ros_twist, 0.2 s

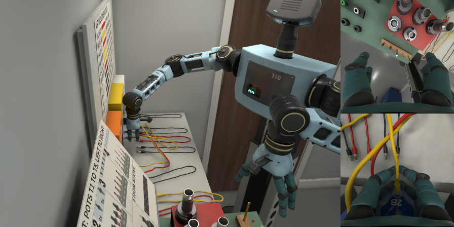R 445 -436 904, -6 -9 -99, 49 87 -11, 0, tips 19 -2 132, 19 7 133, -19 9 130, -19 -10 130. L 469 271 1176, 0 0 -100, 0 -100 0, 112, tips 19 66 131, 19 -66 131, -19 -66 131, -19 66 131. Base. Camera 952 484 1646, -54 -68 -49, -80 60 5

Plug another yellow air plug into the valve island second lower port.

right_twist: {linear: {x: 0.015, y: -0.010, z: 0.001}, angular: {x: 0.00, y: 0.00, z: 0.00}}
right_gripper: {position: 0.000}
right_thumb: {thumb_x: 0.000, thumb_y: 0.000, thumb_z: 0.000}
right_index: {index_x: 0.000, index_y: 0.000, index_z: 0.000}
right_middle: {middle_x: 0.000, middle_y: 0.000, middle_z: 0.000}
right_ring: {ring_x: 0.000, ring_y: 0.000, ring_z: 0.000}
left_twist: {linear: {x: 0.000, y: 0.000, z: 0.000}, angular: {x: 0.00, y: 0.00, z: 0.00}}
left_gripper: {position: 0.112}
left_thumb: {thumb_x: 0.000, thumb_y: 0.000, thumb_z: 0.000}
left_index: {index_x: 0.000, index_y: 0.000, index_z: 0.000}
left_middle: {middle_x: 0.000, middle_y: 0.000, middle_z: 0.000}
left_ring: {ring_x: 0.000, ring_y: 0.000, ring_z: 0.000}
cmd_vel: {linear: {x: -0.001, y: 0.001}, angular: {z: 0.00}}
